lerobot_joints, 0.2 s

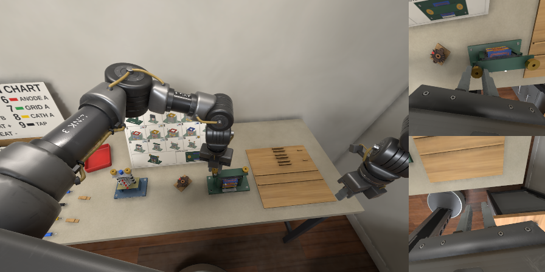R joints 99 53 -116 114 -71 -2 -55, 451 -370 191, 0 0 -100, 41 -91 0, 22. L joints 86 5 -108 87 -71 -3 169, 498 50 131, -1 0 -100, -5 -100 0, 24. Torso joints 844. Base. Camera 127 16 738, 65 13 -74, 20 -98 0
{"right_j1.pos": 99.3, "right_j2.pos": 52.9, "right_j3.pos": -116.4, "right_j4.pos": 114.2, "right_j5.pos": -70.6, "right_j6.pos": -2.4, "right_j7.pos": -54.9, "right_grip.pos": 20, "left_j1.pos": 86.0, "left_j2.pos": 5.2, "left_j3.pos": -108.4, "left_j4.pos": 87.4, "left_j5.pos": -71.1, "left_j6.pos": -2.6, "left_j7.pos": 169.3, "left_grip.pos": 22, "t1.pos": 843.8, "forward.pos": 0.0, "left.pos": 0.0, "turn_left.pos": 0.0}

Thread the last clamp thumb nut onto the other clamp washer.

{"right_j1.pos": 99.4, "right_j2.pos": 53.0, "right_j3.pos": -116.3, "right_j4.pos": 114.4, "right_j5.pos": -70.6, "right_j6.pos": -2.4, "right_j7.pos": -54.8, "right_grip.pos": 20, "left_j1.pos": 85.8, "left_j2.pos": 5.1, "left_j3.pos": -108.5, "left_j4.pos": 87.2, "left_j5.pos": -71.0, "left_j6.pos": -2.8, "left_j7.pos": 169.1, "left_grip.pos": 9, "t1.pos": 843.7, "forward.pos": 0.0, "left.pos": 0.0, "turn_left.pos": 0.0}
